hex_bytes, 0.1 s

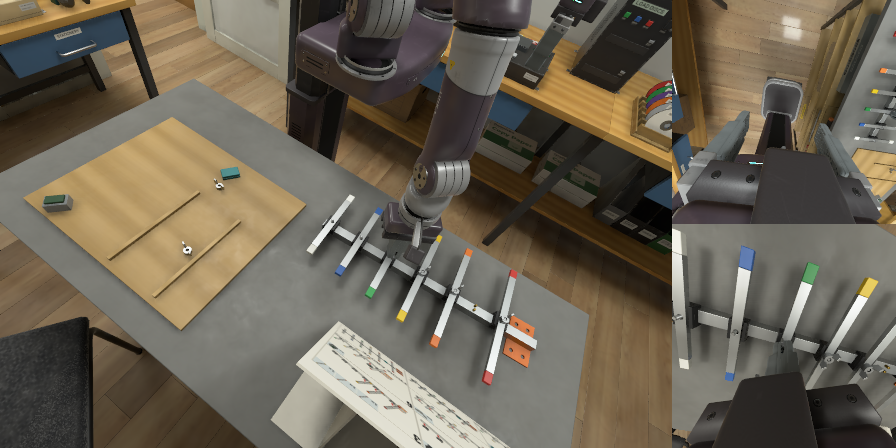R 206 533 320, 0 100 0, 100 0 -3, 2. L 478 271 671, 0 100 0, -55 0 -83, 94. Base. Camera 593, 13 81 57, 99 -16 0

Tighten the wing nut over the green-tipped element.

8017FF8198048009F3FEC800800800800800800000800800800
